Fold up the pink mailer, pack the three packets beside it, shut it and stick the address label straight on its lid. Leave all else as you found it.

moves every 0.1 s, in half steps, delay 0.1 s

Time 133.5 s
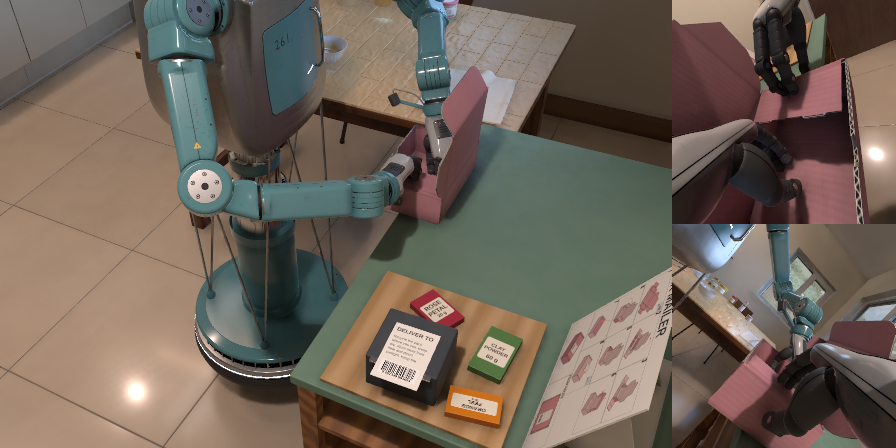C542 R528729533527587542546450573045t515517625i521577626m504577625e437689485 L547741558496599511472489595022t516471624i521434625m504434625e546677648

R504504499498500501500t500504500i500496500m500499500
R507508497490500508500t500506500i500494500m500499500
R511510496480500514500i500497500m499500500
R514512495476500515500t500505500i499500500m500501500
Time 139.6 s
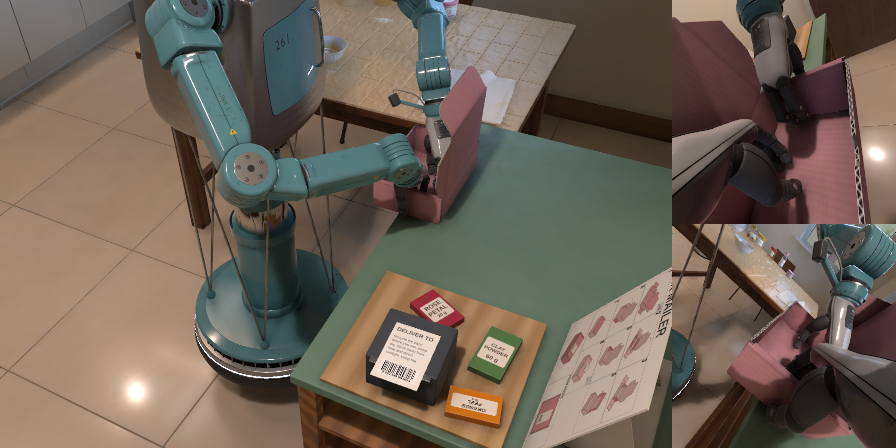C542 R531740533500600500551500586034t515528623i521576625m504578625e455682485 L548741558496599511472489595022t516472624i521433625m504435625e546677648

Rt501508498i500493499m500497500
Rt501509498i500493499m500496500
Rt501510497i500494499
R500502500t501511497i499494499m500497499 Lm499499500
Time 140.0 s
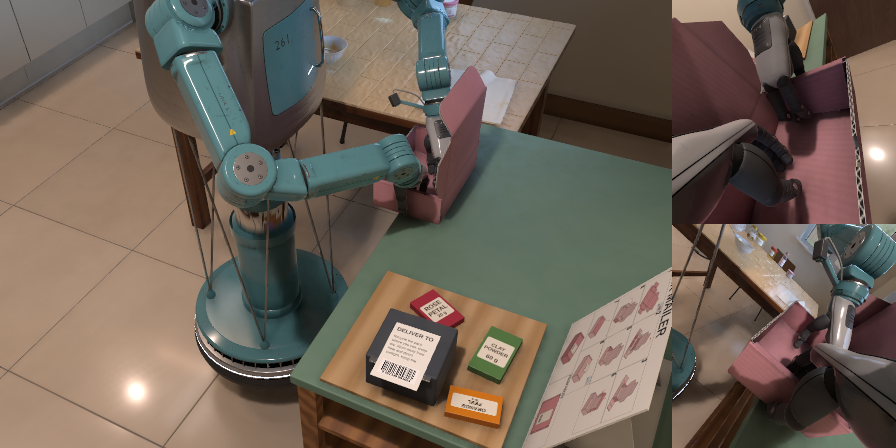C542 R530740533500600500551500586028t515530623i521572625m504575625e455682485 L548741558496599511472489595022t516472624i521434625m505435625e546677648

Rt501513497i499494499m500497499
R500500498502500499500t501513497i499493499
Rt502514496i500492498m500497499
R500502498502500499500t502515495i500490498m500496499 Li500488503
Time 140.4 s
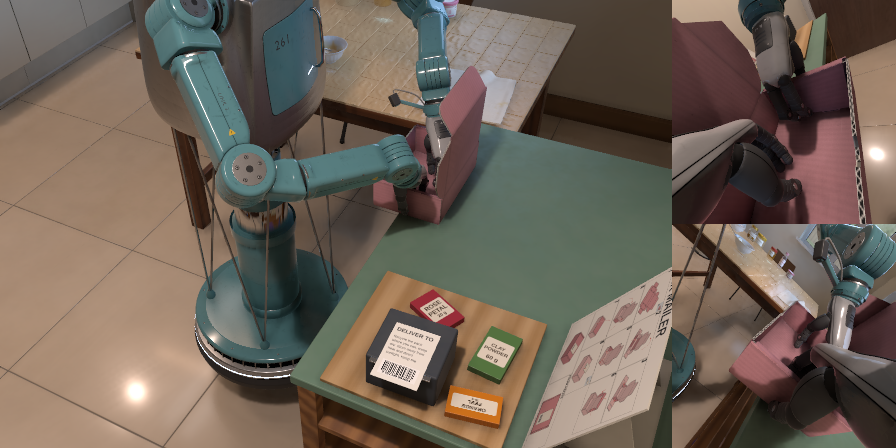C542 R530740532500600501551499586024t515533623i521571625m504572624e455682485 L548741558496599511472489595022t516472624i521434625m504435625e546677648

R500502498502500499500t502516495i500489498m501495499
R501500496502500499500i500488497
R501500496502500499500t502517494m500495499
R501500496504500499500t502518494i500486497m500494499
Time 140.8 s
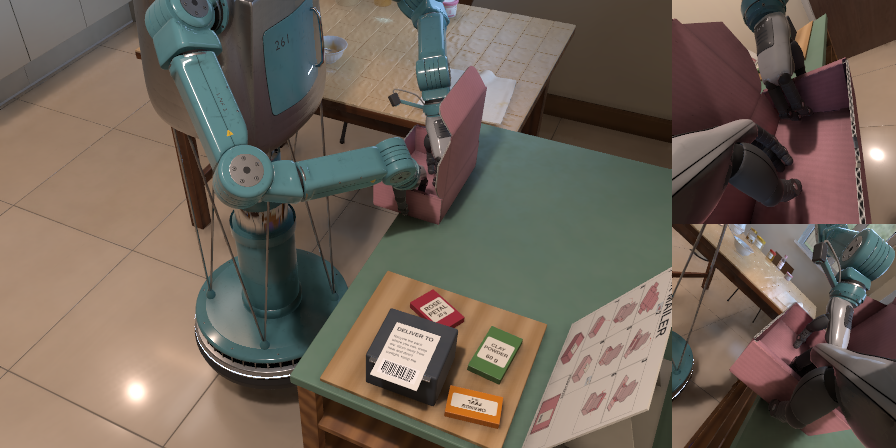C542 R530740532502600503551497586022t515534623i521571625m504572624e453683484 L548740558496599510472489595022t516472624i521435626m504434625e546677648

R499496496504500499500t502518493i499486496m500493498
R499494496505500497500t502519493i499485496 Li501487502
R500492498505500497500t503519493i499484496m500493498
R500490498505500497500t503519492i500485496m500493498
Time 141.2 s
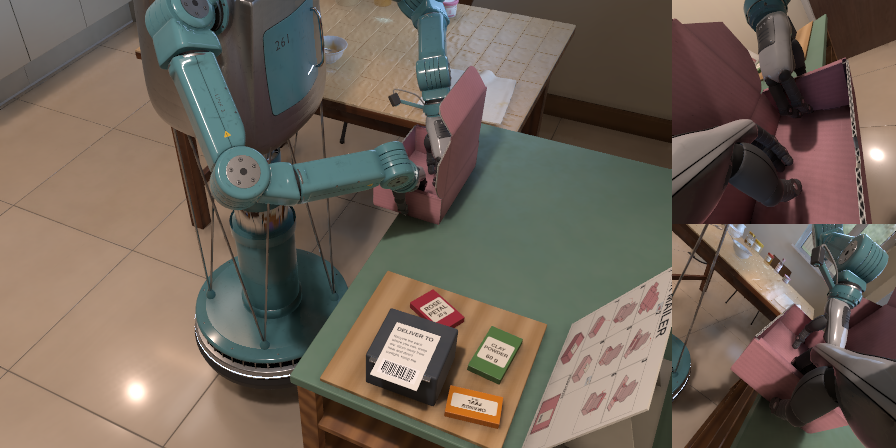C542 R530740531503600505551494586017t515537623i521568625m504570624e452683484 L548740558496599510472489595022t516472624i521435626m504434625e546677648

R501490496505500497500t503521491i500485495 Li501487501
R501488496505500497500t503522490i500485495m500494498
R501488496505500495500t503522490i499485495
R500488498507500496500i499485495m500494498
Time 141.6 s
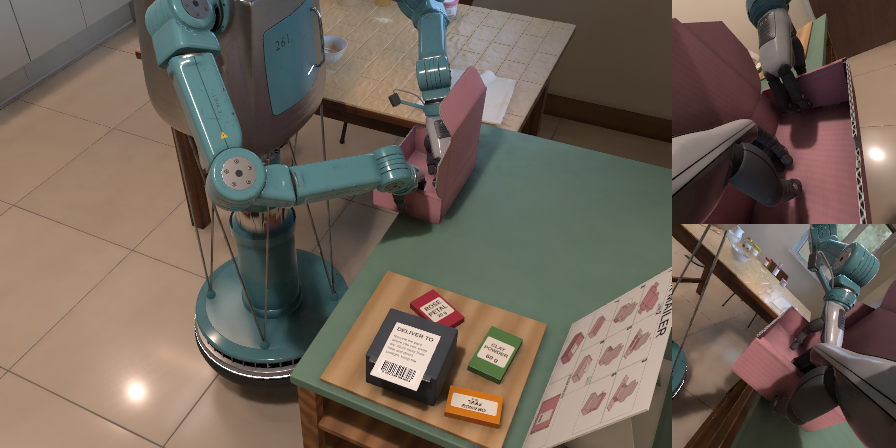C542 R529739531505600508551490586010t516540622i521564624m504566623e451683483 L548741558496599511472489595022t516472624i521435625m504434625e546677648

R502490500t503521491 Lm501500500
Rm500496500
R504492501t503521491i499488496
Rt503522490i499487495m500495499
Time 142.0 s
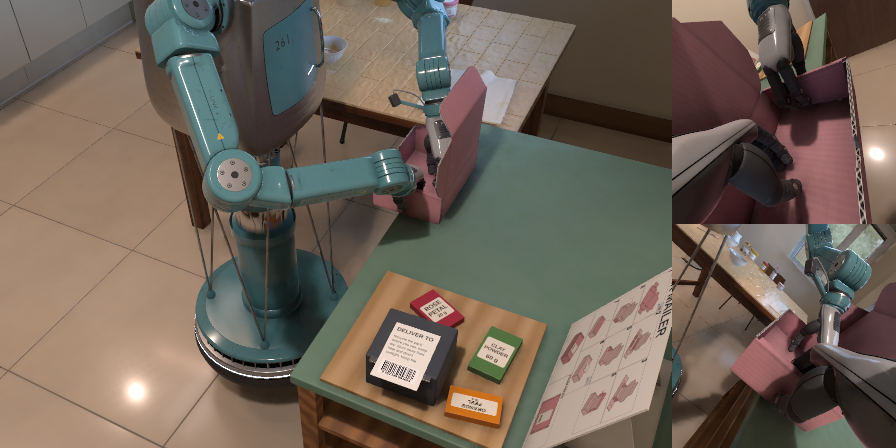C542 R529738530507599511550487585004t516542622i521561624m504562624e449683483 L548741558496599511472489595022t516472624i521434625m505435625e546677648

Ri499486495
Rt502521490i500487495 Li501487503
R503498503495500503500t502518492i500489496
R505504505488500507500t502516494i500490497m501497499
R505508505483500510500t501515494i499491497
R503512503483500510500t501514495i499493498
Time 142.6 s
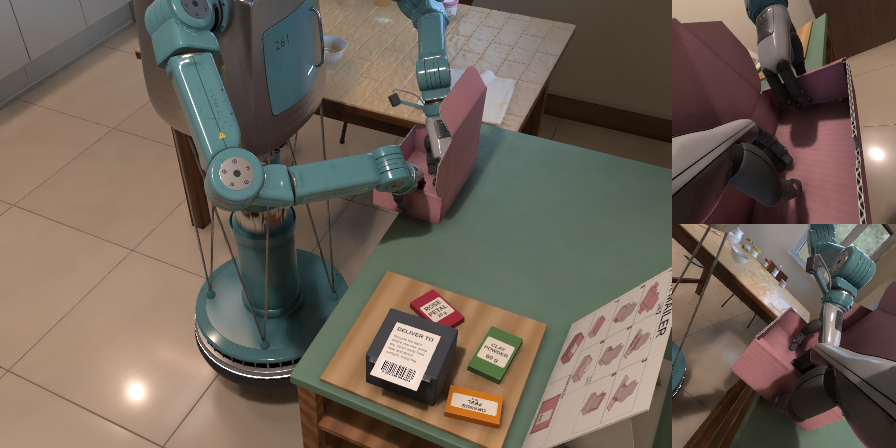C542 R529739530504600507551492586004t516542623i521560624m504562623e451682483 L548740558496599511472489595022t516472624i521435625m505435625e546677648

R503516503483500510500t501514495m500499500 Li501488502
R503518503485500511500t501513495i500494498
R502518500490500508500
Ri500495499
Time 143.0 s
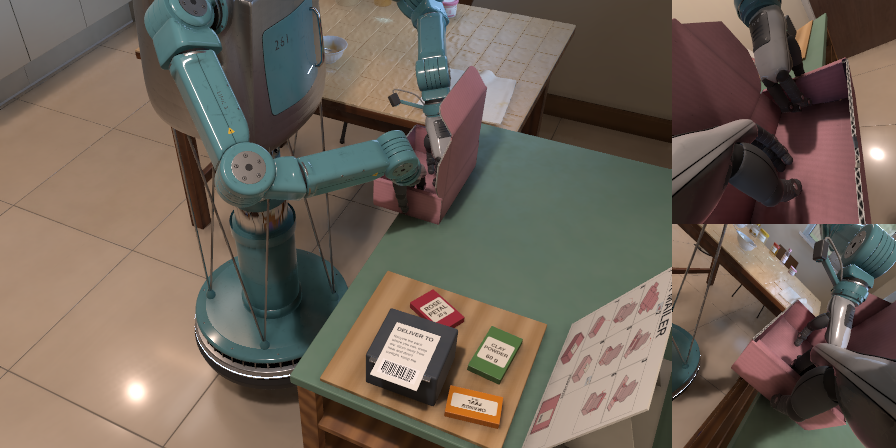C542 R529739531498600496551505586005t516541623i521560624m505561623e456681484 L548740558497599511472489595022t516472624i521434625m505435625e546677648

R500516500
hold
R500514500t500509497i500497499
R500508500502500499500t500503499i500499499m500499500
R500504498507500497500t500499500i500501500m500501500
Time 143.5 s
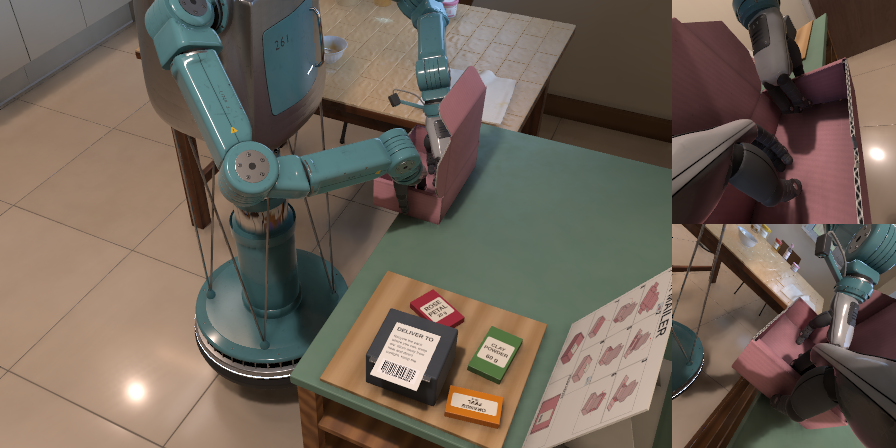C542 R530739531497600494551507586005t516541623i521560624m504562623e456681485 L548740558497599511472489595022t516472624i521435625m505435625e546677648

R500500498507500496500t500499500i500501500m500502500
R500490498507500496500t500499500i500502500m500503500
R499464498509502496500t500499500i500503500m500503500
R499440498512504495500t500498499
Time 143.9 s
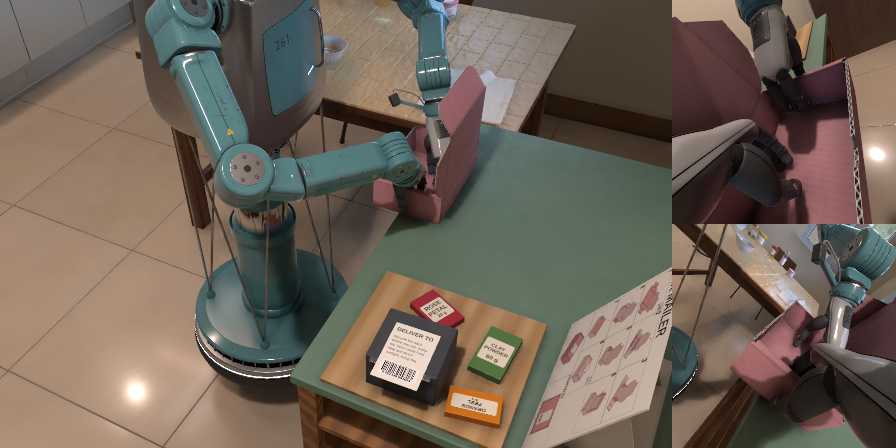C542 R530737531501600500551499586010t516537624i521562624m504564624e453681483 L548740558496599510472489595022t516472624i521435625m505435625e546677648

R499430496512504493500i500501500m500499500e484476474
R497436493514504493500i500498500m500497500
R491456475519504488500t500498500i500498500m500498500
R485476459526504486500t500494501i500500501m500500501
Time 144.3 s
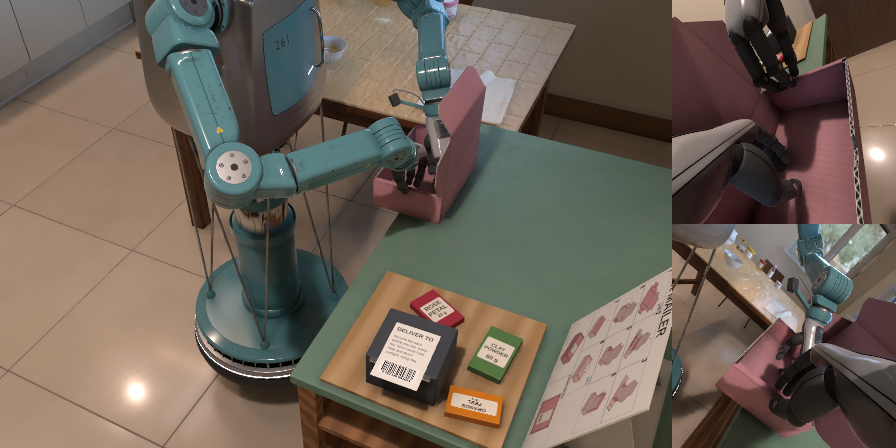C542 R529724530506599508553490584013t516536623i521563624m504564624e450677479 L548740558496599510472489595022t516472624i521435625m505435625e546677648

R481484448529506482500t500494501i500502501m500502501
R481486448527506482500t499494501
R483488451527506482500i500502500
R487490450527506482500
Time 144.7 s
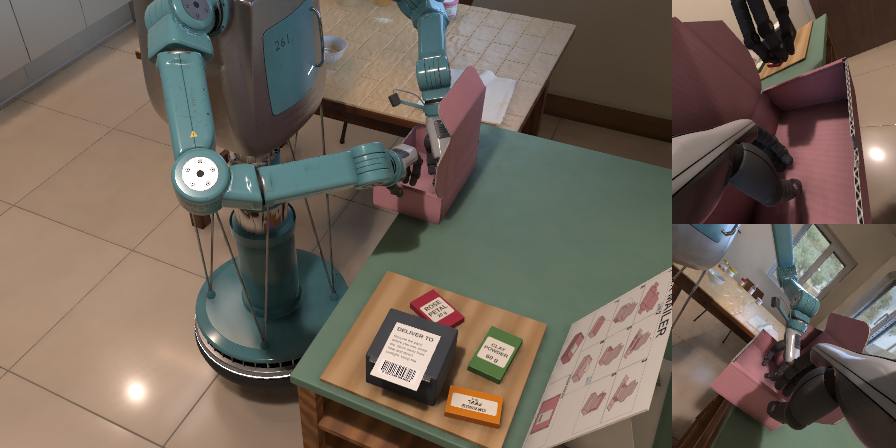C542 R526719522519595527554467578019t516530624i521564625m504564625e437677475 L548740558496599510472489595022t516472624i521435625m505435625e546677648

R499494444527506482500i500501500
R514500442527504480500
R531506439527504480500
R547508441523504483500
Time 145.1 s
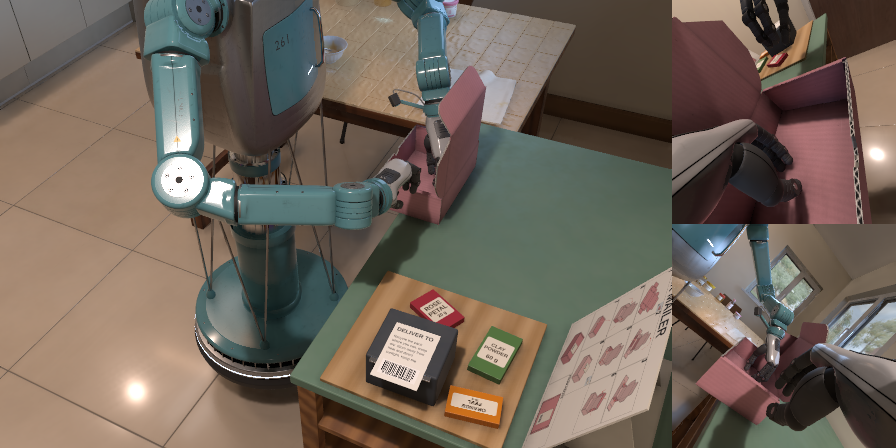C542 R526716511533583544550445567021t515529624i521565625m504565625e431681477 L548740558496599511472489595022t516472624i521435625m505435625e546677648

R566508454515504489500
R576508475m500501501
R557506511
R524504539e511504507 Li500488502
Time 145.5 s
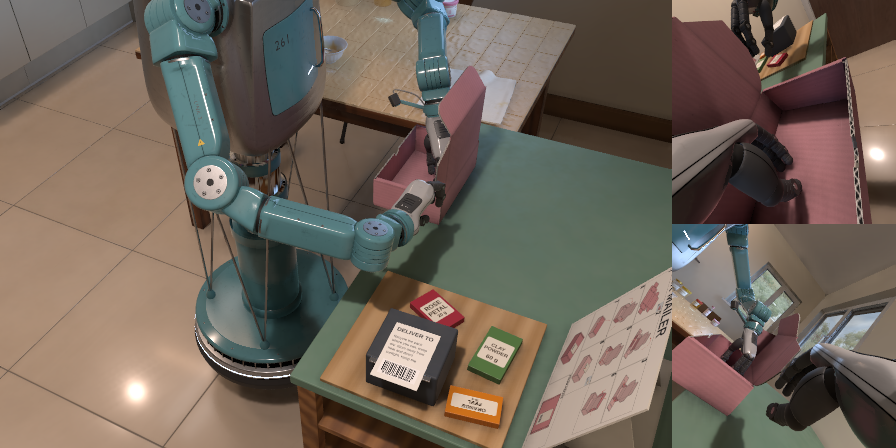C542 R540717502542574553546433558022t515528624i521565625m504565625e448685484 L548740558496599511472489595022t516472624i521435625m505435625e546677648

R496504542e478508499
R480504534e464510498
R469504534e455510498
R467502537e451508497
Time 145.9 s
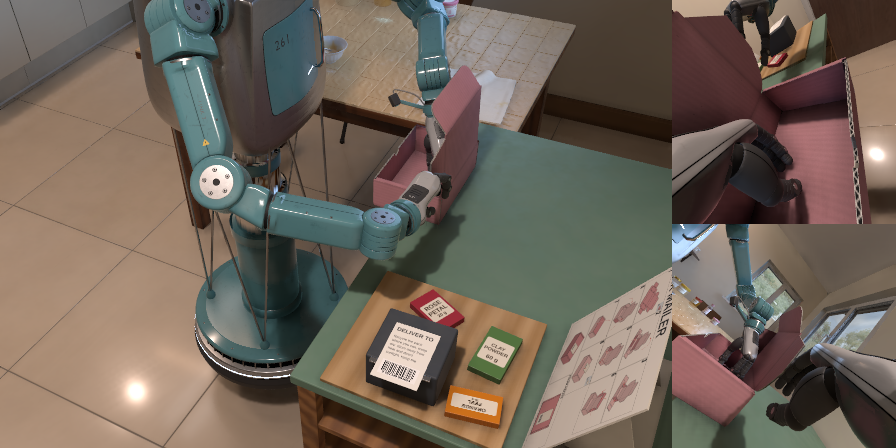C542 R538718510541575552546433558022t515528624i521565625m504566626e441687484 L548741558496599511472489595022t516472624i521435625m505435625e546677648

R471500545498502501500
R479496553494506507500i501502501 Li501488503
R492490558489512512500i501503501
R505486557484516515500i501504501
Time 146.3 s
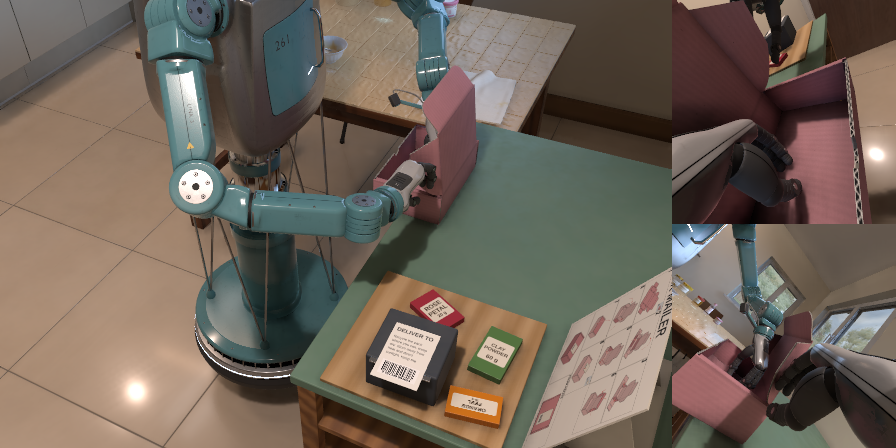C542 R533718518541577549549436559021t515528624i521563625m504566626e434687483 L548741558496599511472489595022t516472624i521435625m505435625e546677648

R519484552482518516500
R528482548483520519500
R542482541483520519500i500499500
R551482527486520517500m500505501e565472493
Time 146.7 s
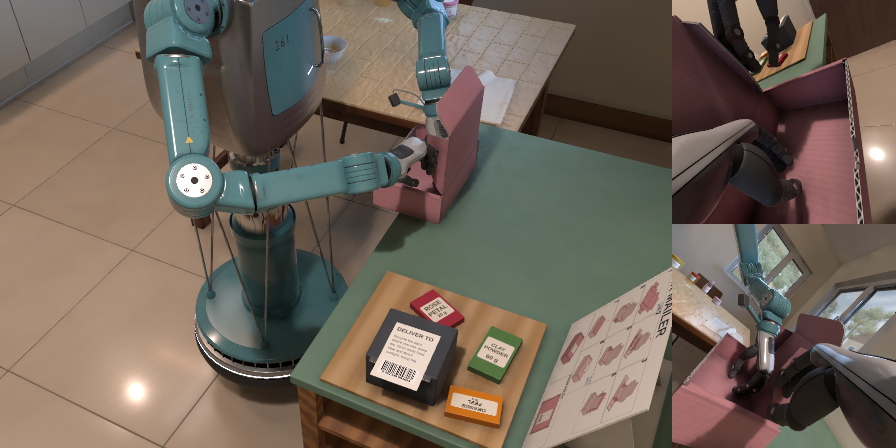C542 R536715529536588532567452558021t515528624i522566626m504562625e439679476 L548740558496599511472489595022t516472624i521435626m505435625e546677647

R556484515488518516500 Li502487501
R553486509489516514500m499505501
R534492502494510509500m499505501
Li501488502
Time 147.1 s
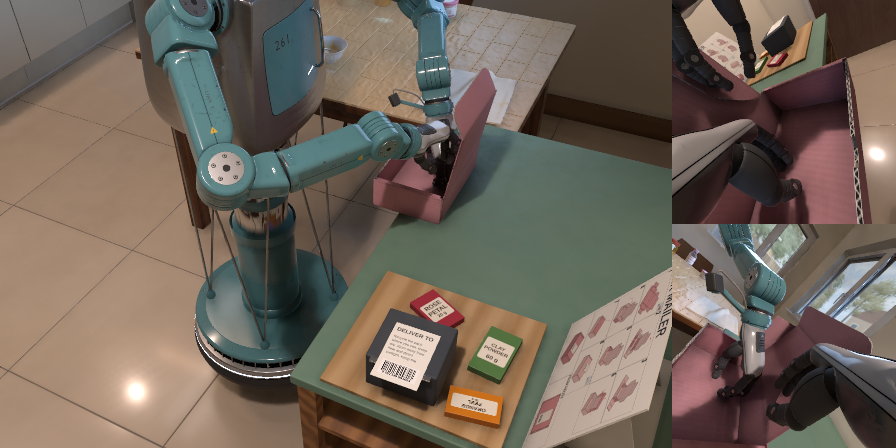C542 R546712533529593520577464553021t515528624i521565626m504565625e449677478 L548741558496599511472489595022t516472624i521434625m505435625e546677648

hold
hold
R479508495504492493500t500496500i500504500m500506501
R453514489510484486500t500495501i500505500m500508501
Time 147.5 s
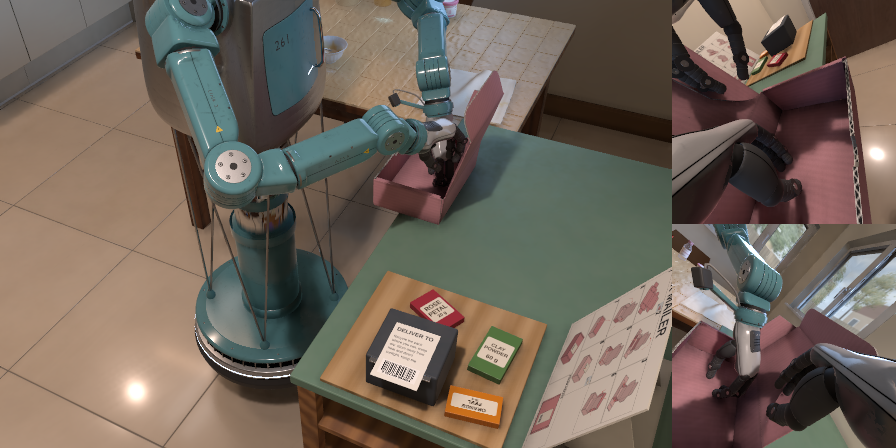C542 R547712532528594519578466552022t515528624i521565626m504567625e451677478 L548741558497599511472489595022t516472624i521434625m505435625e546677648

R445520479514480483500t500495500m500507500 Li500489503
R453518472517482481500
R455514471514488485500
R454510477508494492500m500500499
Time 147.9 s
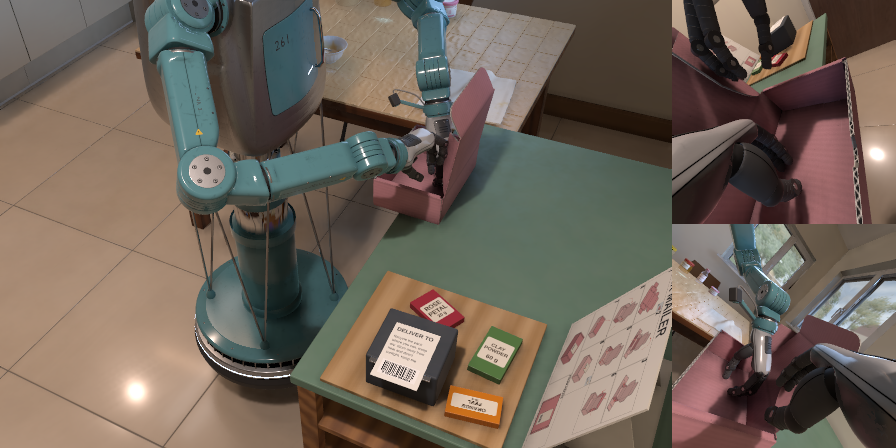C542 R537714529536588531566452558034t515524624i521570626m504574626e439677475 L548740558496599510472489595022t516472624i521435625m505435625e546677648

R449502488500504502500m500498500e451474480
R447494498491516510500m500497500 L498524510
R460492505489508514500m500496500 L501496515i501488502
R481498512486492515500 L503454523
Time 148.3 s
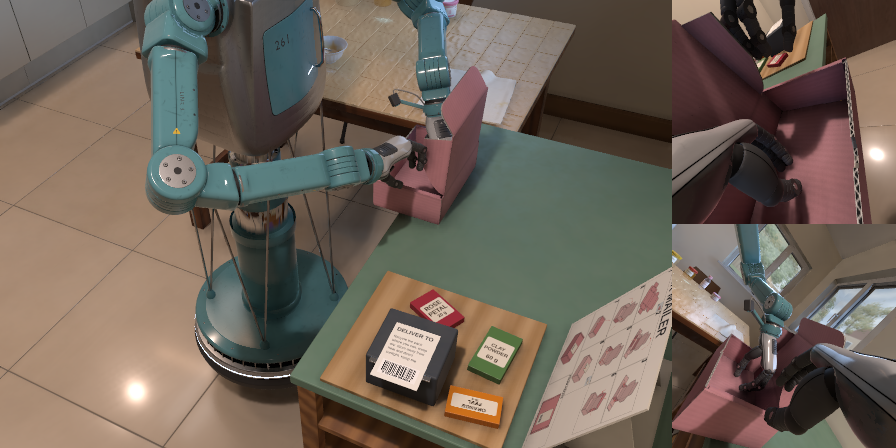C542 R526714526538588530568452556033t515523624i521570626m504573625e428672471 L548740558496599511472489595022t516472624i521435626m505435625e546677648

R495506513483480519500 L494424534493500496500
R499506514483478519500 L472416549479504493500i500507498
R496508516483478519500 L461424561471506493500i499510498
R497508514481478518500 L464428565469504493500i499510498
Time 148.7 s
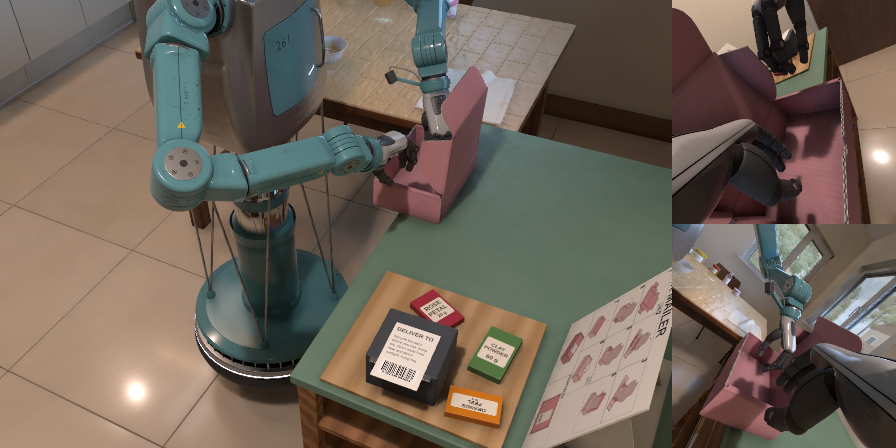C542 R523715529522595522565469569032t515523624i521570626m504570625e435669470 L544725567500600502473498596026t516472624i522427627m505435625e546672664

R503516515479478518500 L485434571475492494500
R510526519477480517500 L510442578482476496500
R513532522477482517500 L527450570490468500500
R513532522478484515500 L533456551498466501500
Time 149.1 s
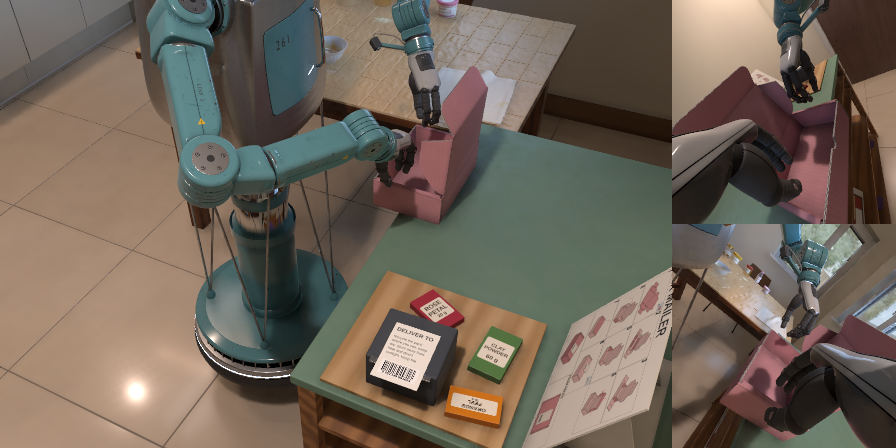C542 R523719532509599511557486581032t515523624i521570626m504570625e444669472 L543713579505599487467514593022t516472624i521434625m505435625e541666681

R509534514483488510500 L538464530501466502500
R503538505493494504500 L540468512505464503500e514488491
R500540502 L541470501507464504500
R500538500 L542470498507464504500
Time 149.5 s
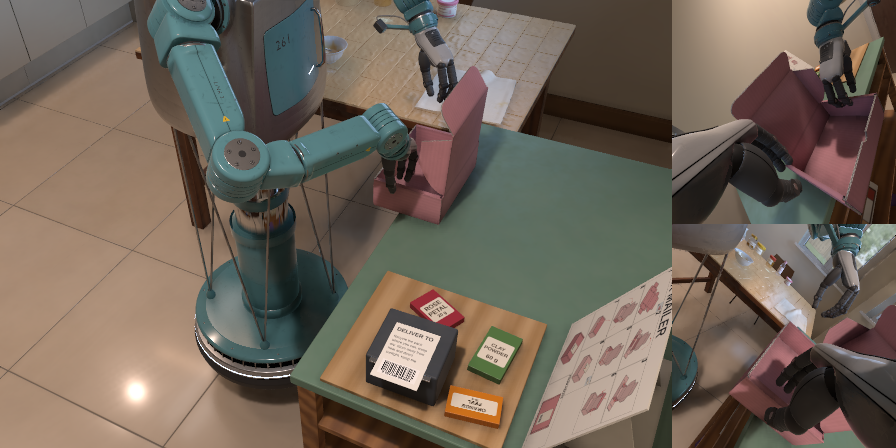C542 R524727534500600500550500586032t515523624i521570626m504570625e454672476 L551704587506599489441512580022t516472624i521434625m505435625e542661684

R500526500 L543472500507464504500
R500512500 L543472502508466502500
L529480501504476501500
R500500500 L513492499502490500500
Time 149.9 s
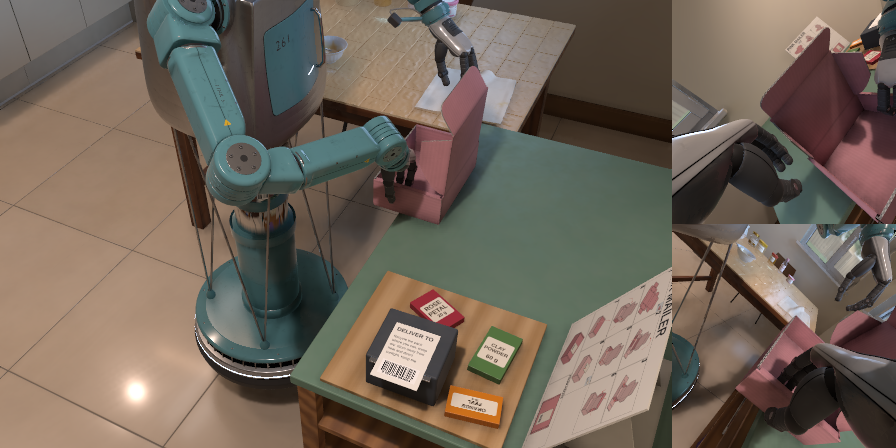C542 R524732534500600500551500586032t515523624i521570626m504570625e453673477 L560699587506600495424508565022t516472624i521434625m505435625e545661679

hold
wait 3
L498500500
R500498502
L498500500
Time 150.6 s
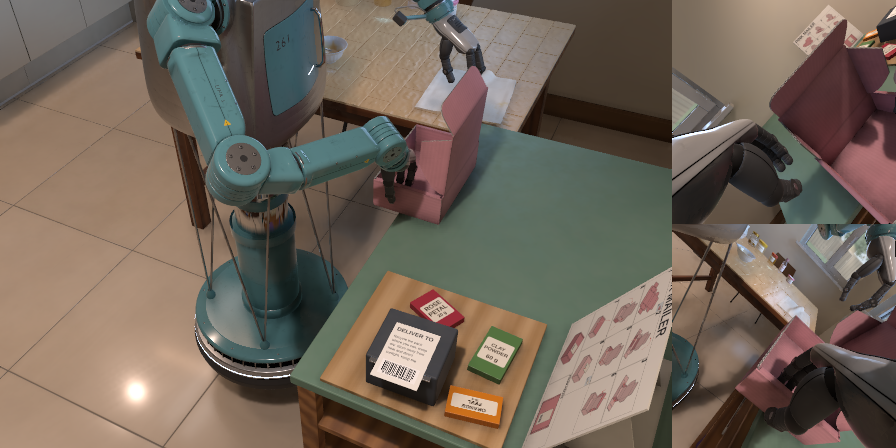C542 R524732534500600500551500586032t515523624i521570626m504570625e453673477 L561698587506600496421507561022t516472624i521434625m505435625e546661677

hold
hold
Ri500498500m500499500
Rt500504500i500494500m500495500
hold
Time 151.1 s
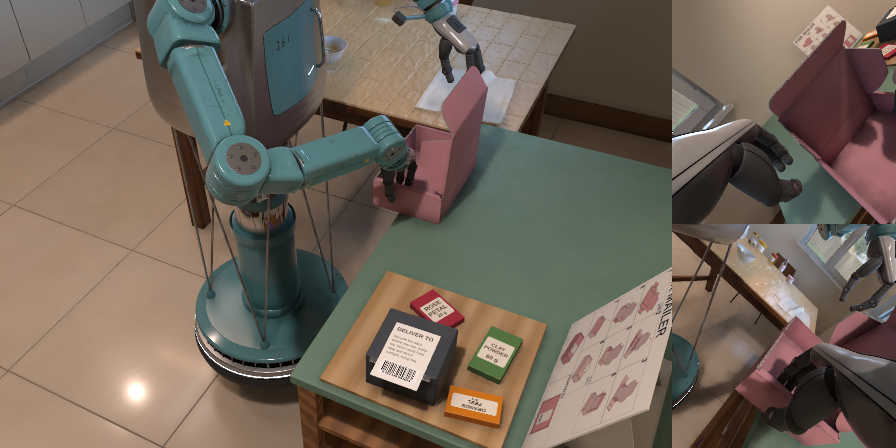C542 R524732535500600500551500586031t515523624i521569626m504570625e453673477 L561698587506600496421507561022t516472624i521434625m505435625e546661677

Rt500504500i500494500m500495500
Rt500504500i500494500m500495500
Rt500504500i500494500m500495500
Ri500494500m500495500
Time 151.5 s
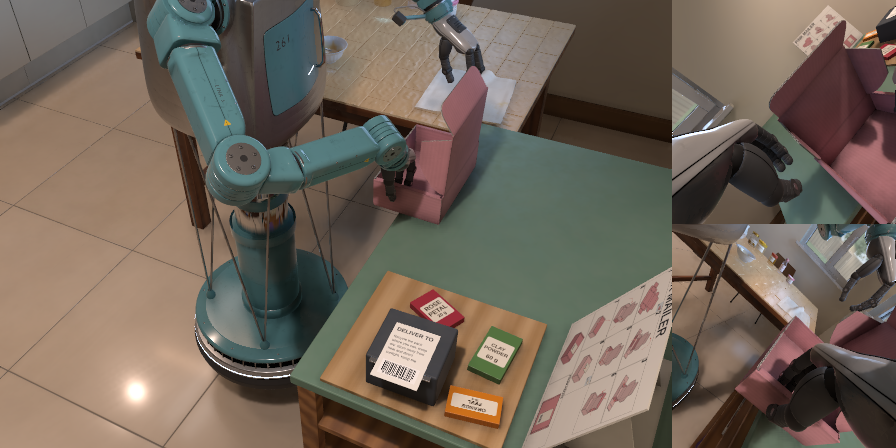C542 R524732535500600500551500586019t515528624i521562626m504563625e453673477 L561698587506600496421507561022t516472624i521434625m505435625e546661677

Rt500504500i500494500m500495500
Rt500504500i500494500m500495500
Rt500504500i500493499m500495500
Rt500504500i500499499m500495500
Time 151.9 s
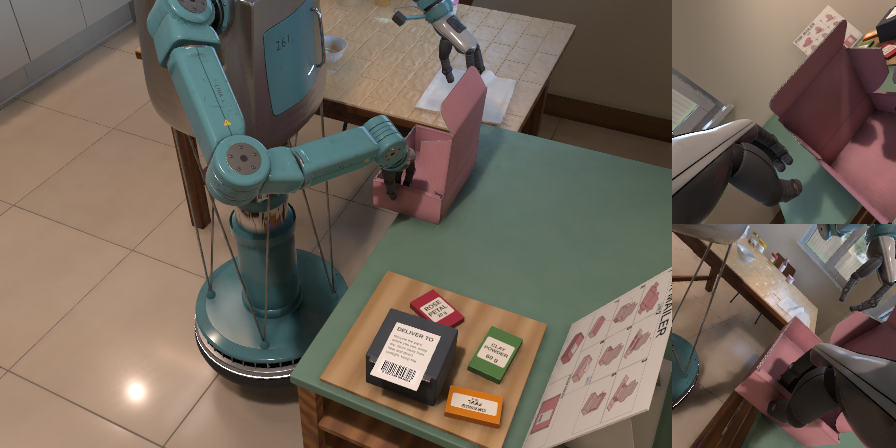C542 R524732535500600500551500586009t515532624i522555626m504557625e453673477 L561698587506600496421507561022t516472624i521434625m505435625e546661677

Rt500499500m500495500
Rt500502499i499497499m500499499
Rt501509497i499492498m500498498
Rt502517495i499488496m500496497
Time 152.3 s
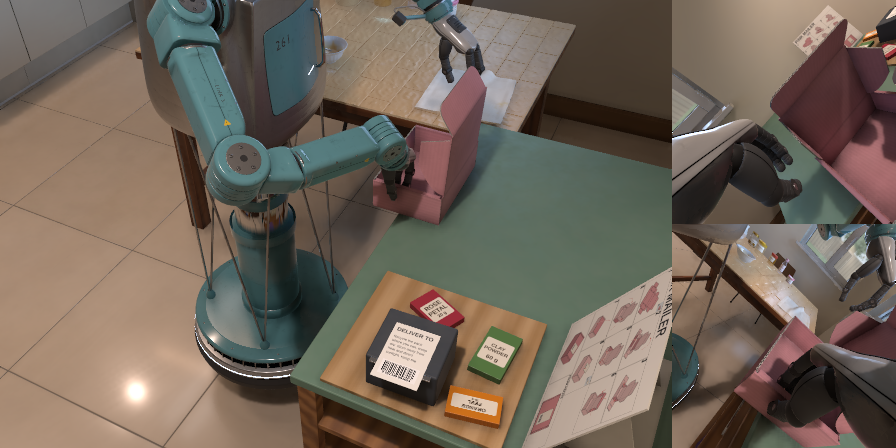C542 R524731535500600500551500586008t515532624i521554625m504555626e453673477 L561698587506600496421507561022t516472624i521434625m505435625e546661677

Rt502520493i499487495m500494497
Rt502519494
hold
Rm501495498
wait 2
R504500491500498500500
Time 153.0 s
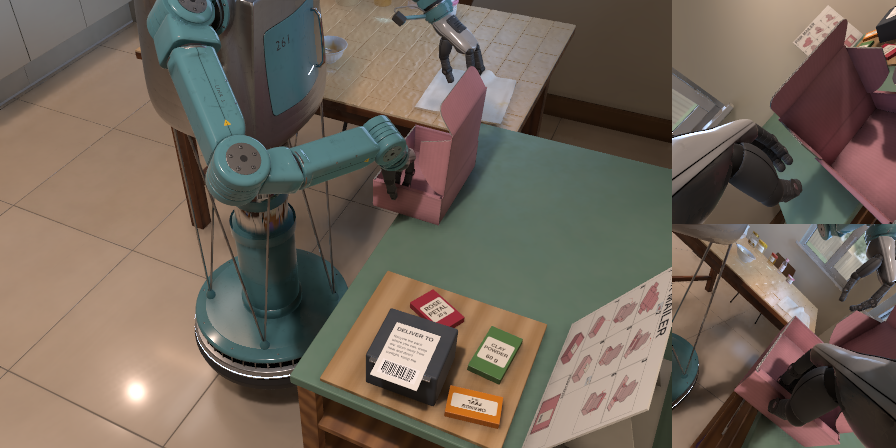C542 R524732535500600500551500586005t515534624i522553626m504554625e453673477 L561698587506600496421507561022t516472624i521434625m505435625e546661677

R512500476500494500500
R517500465500492500500
R519500461500492500500
R521500456500492500500
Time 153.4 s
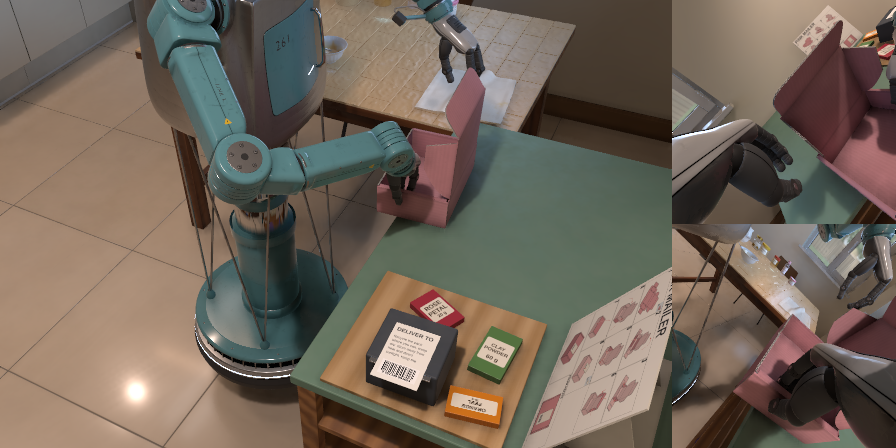C542 R527732529500600500547500588005t515534624i522553626m504555625e454672477 L561698587506600496421507561022t516472624i521434625m505435625e546661677

R527500449500490500500
R527500445500490500500
R528500443498490500500
R527500445498490501500
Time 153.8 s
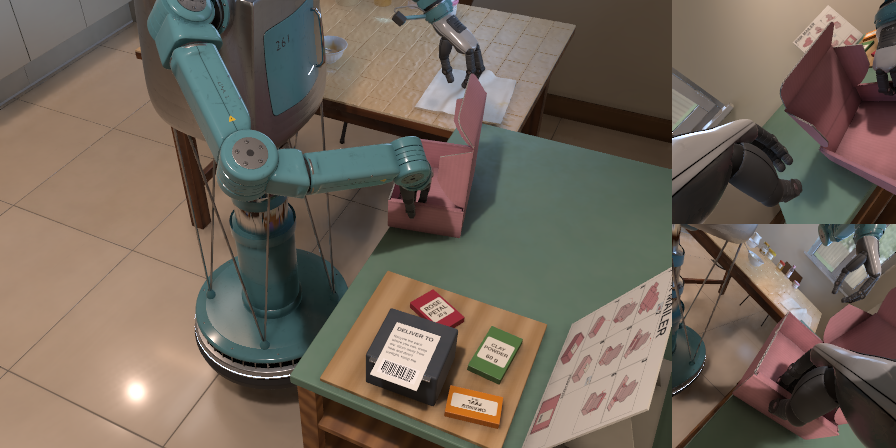C542 R532732518500600500540499591005t514534624i522552625m504555625e457671477 L561698587506600496421507561022t516472624i521434625m505435625e546661677

R529500445500490502500e535484510
R529500445500490500500
R530500443498490500500
R527500449498490500500
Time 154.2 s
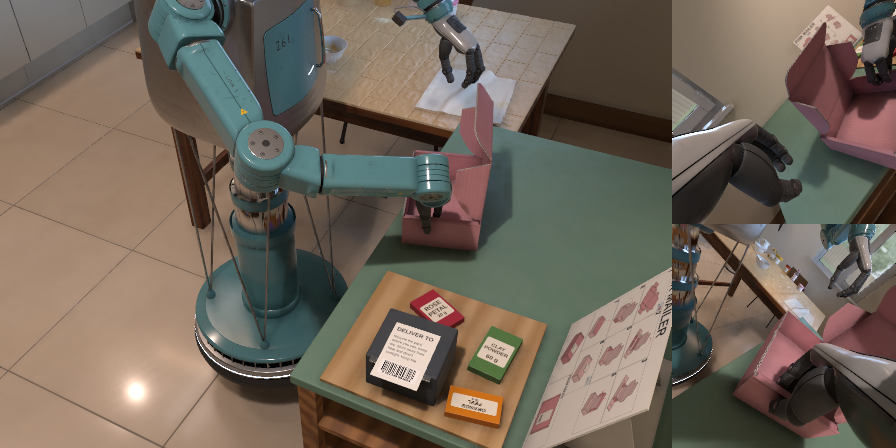C542 R539732505500600500532500595005t514534624i522552625m504555625e466668481 L561698587506600496421507561022t516472624i521434625m505435625e546661677

R525500455498490500500
R521500462500492500500
R518500465500494500500
R512500476
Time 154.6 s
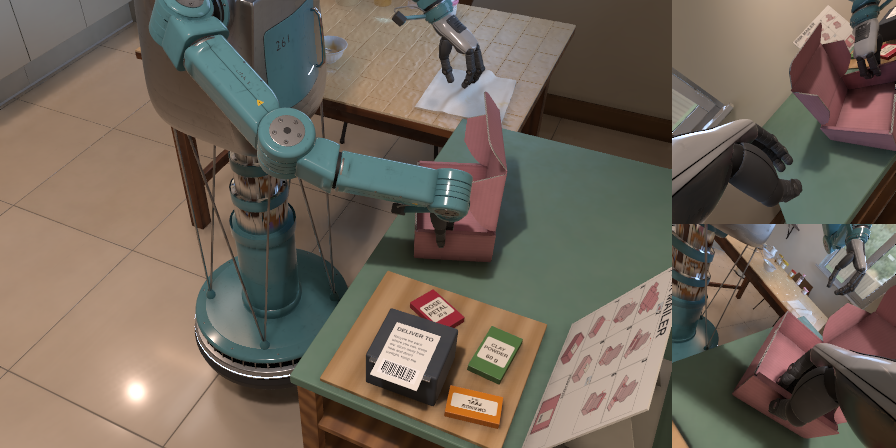C542 R543732497500600501526499596005t514534624i522552625m504555625e473666485 L561698587506600496421507561022t516472624i521434625m505435625e546661677

R507498489
Rt504518494i498488495
hold
Rt504516494i498489495
Rt502507498i500495498m500497499
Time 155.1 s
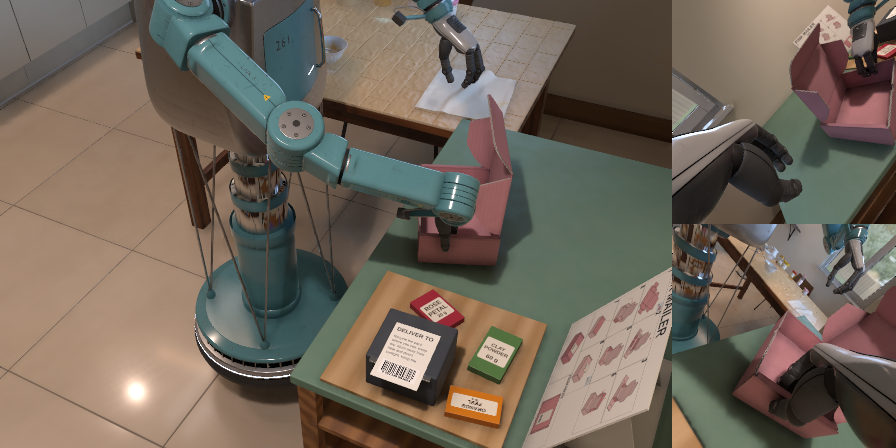C542 R545731495500600500526500597005t514534624i521552625m504555625e477665488 L561698587506600496421507561022t516472624i521434625m505435625e546661677

Rt500499500i501500500m500501500
Ri501501500
Rt500499500i500502500m500502500
Rt500499500i500502500m500502500
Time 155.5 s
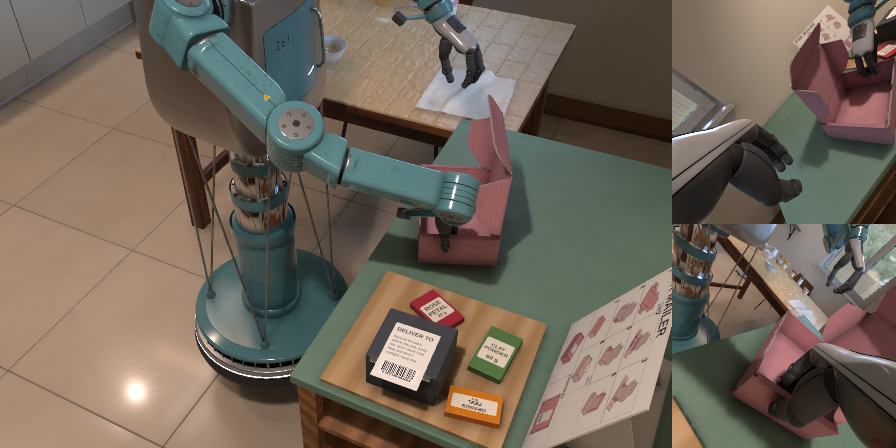C542 R545731495500600500526500597008t514532624i522553626m504557626e477665488 L561698587506600496421507561022t516472624i521434625m505435625e546661677

Rt500497500i500504500m500504500
Rt501491500i500513500m500510500
Rt501487500i500515500m500513500
Rt501483500i500518500m500513500
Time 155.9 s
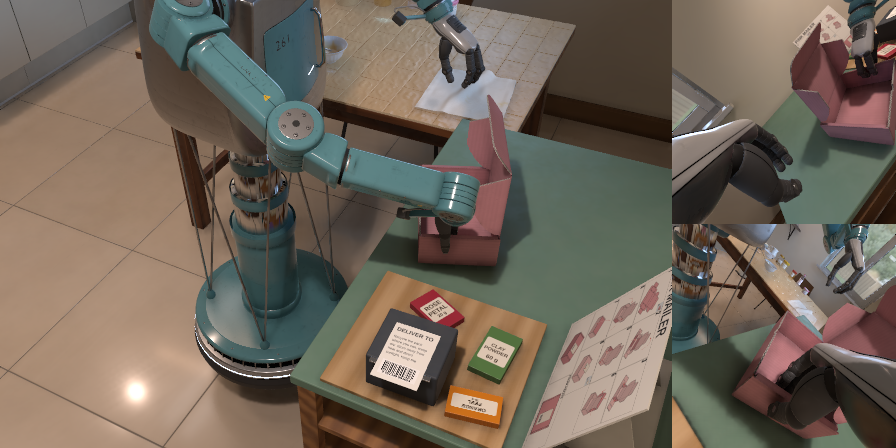C542 R545731495500600500526500597021t514527624i522561626m504563626e477665488 L561698587506600496421507561022t516472624i521434625m505435625e546661677

Rt501482500i500520500m500515500
Rt501482500i500520500m500516500
Rt500489500m500516500
Rt500496500
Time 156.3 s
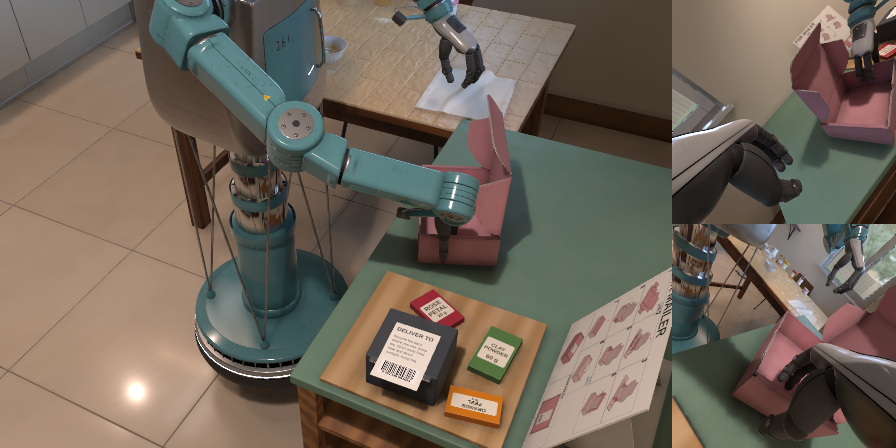C542 R545731495500600500526500597057t515508625i522582626m504579626e477665488 L561698587506600496421507561022t516472624i521434625m505435625e546661677

hold
R500500500500498500500
hold
hold
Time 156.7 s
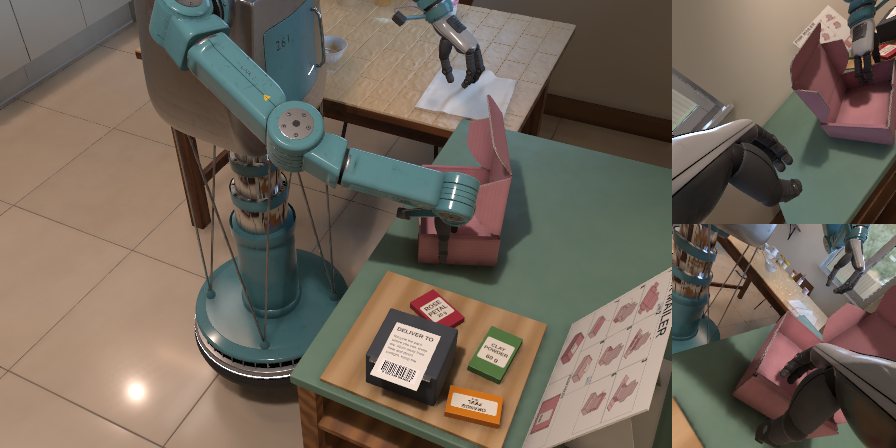C542 R545731495500600500525500597070t515504625i522589626m504589626e477665488 L561698587506600496421507561022t516472624i521434625m505435625e546661677

hold
R500470500
R500430500
R494424490500512500500
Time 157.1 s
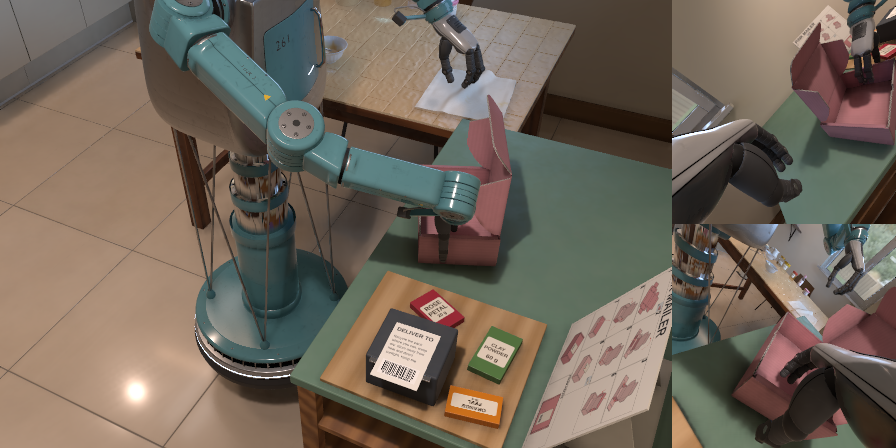C542 R545729495500600500525500597070t515504625i522589626m504589626e476664487 L561698587506600496421507561022t516472624i521434625m505435625e546661677

R485446478504528499500
R481462469507536497500e435492452
R479468466507538496500e434492456
R476470472507538497500e433492462
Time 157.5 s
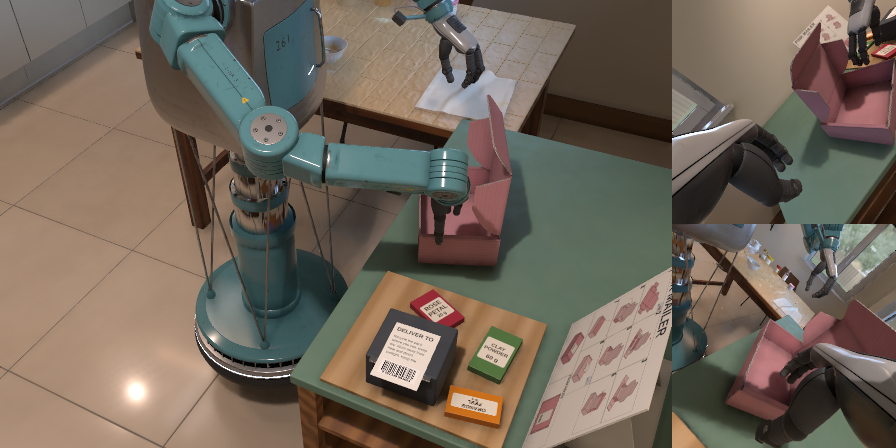C542 R542716491501600502541498591070t515504625i522589626m504589626e466661477 L561698587506600496421507561022t516472624i521434625m505435625e546661677

R471474475507538497500
R465480482505540497500
R458488488502540499500
R452490495500538500500
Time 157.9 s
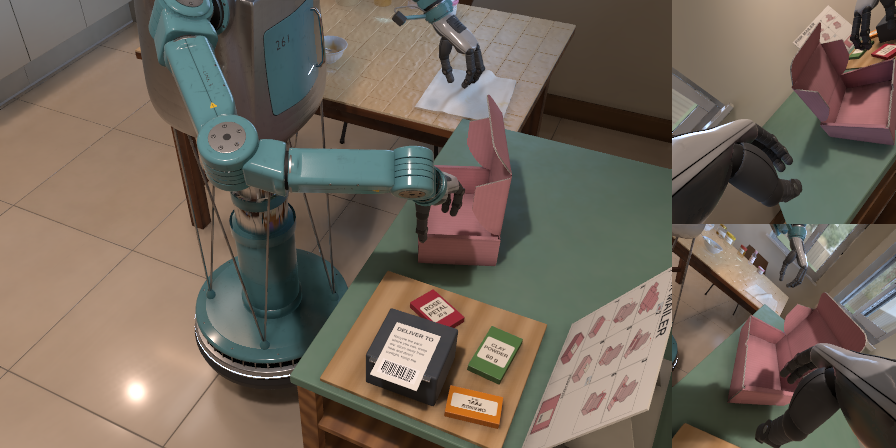C542 R535710485505600505568493573070t515504625i522589626m504589626e446659468 L561698587506600496421507561022t516472624i521434625m505435625e546661677

R451490497500538500500
R451492497502538500500
R451492497502538500500
R453492497500538500500
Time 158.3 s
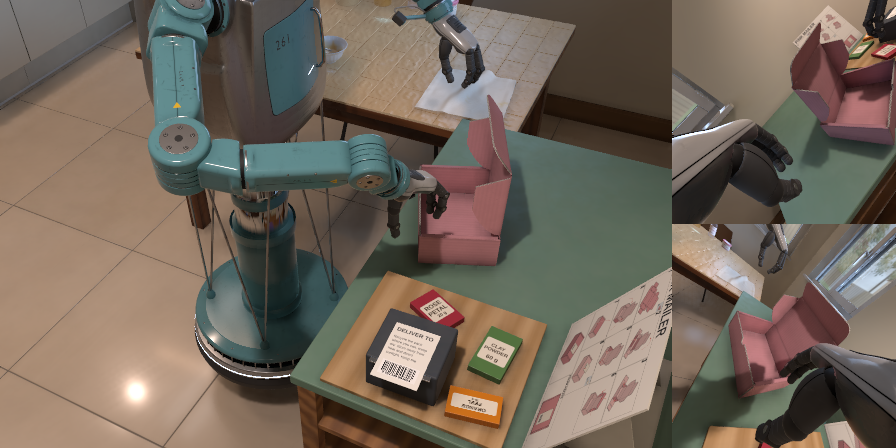C542 R526708484506600503584493554070t515504625i522589626m504589626e434656465 L561698587506600496421507561022t516472624i521434625m505435625e546661677

R455490498500540500500
R453492497502540500500
R453492497502538500500
R455492498502538500500
